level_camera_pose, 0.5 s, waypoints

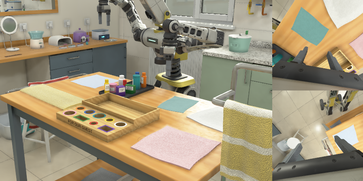R -216 235 2220, 0 100 0, 53 0 -85, 110. L 155 371 1441, -1 100 0, -17 0 -98, 65. Base. Camera 553, 0 31 95, 100 -1 0
R446559805500600500553500415110 L539593610499600500483500402065 B500500500

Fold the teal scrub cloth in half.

L544613607500600500452500412052
